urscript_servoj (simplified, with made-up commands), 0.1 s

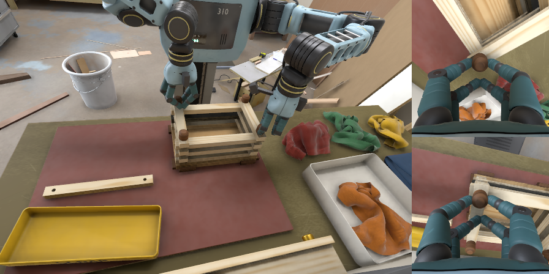R joints 142 35 -128 131 -58 63 152, 330 -113 164, 0 0 -100, -21 98 0, 20, tips 19 -18 131, 19 18 131, -19 6 127, -19 -5 127. L joints 100 40 -93 104 -81 91 -147, 456 129 163, 0 0 -100, -86 52 0, 20, tips 18 17 131, 19 -19 131, -19 -6 127, -19 5 127. Torso joints 662. Base. Camera 790 -162 551, -62 20 -76, 17 98 12
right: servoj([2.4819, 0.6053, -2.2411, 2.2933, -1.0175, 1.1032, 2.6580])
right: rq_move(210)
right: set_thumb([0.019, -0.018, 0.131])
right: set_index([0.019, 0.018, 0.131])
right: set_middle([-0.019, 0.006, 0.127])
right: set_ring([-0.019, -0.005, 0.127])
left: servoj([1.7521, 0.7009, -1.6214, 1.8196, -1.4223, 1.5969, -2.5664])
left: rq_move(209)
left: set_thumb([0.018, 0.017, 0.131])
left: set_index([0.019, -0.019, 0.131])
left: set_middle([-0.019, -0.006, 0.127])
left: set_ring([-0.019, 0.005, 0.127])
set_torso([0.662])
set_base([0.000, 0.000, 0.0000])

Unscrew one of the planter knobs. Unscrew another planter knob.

right: servoj([2.4031, 0.6147, -2.1539, 2.2905, -1.0610, 1.1508, 2.2085])
right: rq_move(243)
right: set_thumb([0.019, -0.001, 0.124])
right: set_index([0.019, -0.008, 0.119])
right: set_middle([-0.019, -0.005, 0.121])
right: set_ring([-0.019, 0.006, 0.120])
left: servoj([1.7656, 0.7246, -1.6329, 1.8627, -1.4147, 1.5902, -2.0338])
left: rq_move(243)
left: set_thumb([0.018, 0.001, 0.124])
left: set_index([0.019, 0.006, 0.119])
left: set_middle([-0.019, 0.005, 0.121])
left: set_ring([-0.019, -0.005, 0.121])
set_base([0.000, 0.000, 0.0001])
